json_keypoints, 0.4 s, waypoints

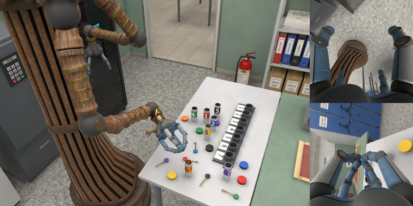R 512 -356 964, 49 -84 -24, 35 44 -83, 7, tips 0 -14 175, 12 0 173, 0 12 173, -12 0 173. L -48 550 947, 0 0 -100, 38 93 0, 195, tips 0 110 179, 110 0 179, 0 -110 179, -110 0 179. Base. Camera 432 -1241 1937, -3 79 -61, 100 -1 -6
{"right": {"points": [452.9, -255.9, 992.3, 507.5, -362.2, 975.0, 516.9, -350.4, 952.9], "thumb": [0.0, -14.4, 174.5], "index": [11.8, -0.5, 173.1], "middle": [0.0, 12.0, 173.2], "ring": [-12.4, 0.0, 173.0]}, "left": {"points": [-48.3, 550.4, 1067.0, -7.4, 650.0, 947.0, -89.1, 450.7, 947.0], "thumb": [0.0, 109.7, 178.9], "index": [109.8, 0.0, 178.8], "middle": [0.0, -109.8, 178.8], "ring": [-109.8, 0.0, 178.8]}, "base": [0.0, 0.0, 0.000]}

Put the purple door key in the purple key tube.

{"right": {"points": [435.6, -245.7, 1026.7, 487.3, -341.8, 973.3, 482.2, -320.6, 943.3], "thumb": [0.0, -19.0, 177.6], "index": [17.6, 0.2, 177.1], "middle": [0.0, 17.0, 177.2], "ring": [-17.9, 0.3, 176.9]}, "left": {"points": [-47.7, 550.7, 1066.9, -6.9, 650.4, 946.9, -88.6, 451.0, 946.9]}}
